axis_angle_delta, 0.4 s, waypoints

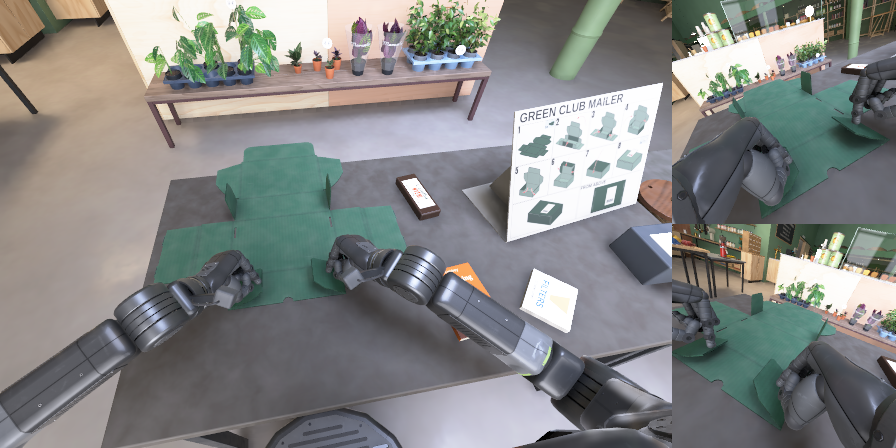R 417 -66 37, 10 44 -89, 97 15 18, 0, tips 21 44 80, 17 52 126, 7 43 74, -10 40 66, -22 39 60. L 417 92 39, 10 -43 -90, -97 14 -18, 0, tips 21 -44 80, 17 -50 125, 6 -44 74, -10 -40 67, -22 -39 60. Base. Head -10 48. Camera 89 -13 595, 63 -12 -77, -17 -98 1

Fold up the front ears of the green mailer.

right position: -0.1 0.8 -2.0; rotation: 0.98 -0.18 -0.11 0.6; thumb: 0.0 0.0 0.0; index: 0.0 -0.5 -0.1; middle: 0.0 0.0 0.0; ring: 0.0 0.0 0.0; little: 0.0 0.0 0.0
left position: -0.1 -0.6 -2.0; rotation: -1.00 0.07 0.06 0.8; thumb: 0.0 -0.1 0.1; index: 0.0 0.1 0.0; middle: 0.0 0.0 0.1; ring: 0.0 0.0 0.1; little: 0.0 0.0 0.0
base: 0.0 0.0 0.0
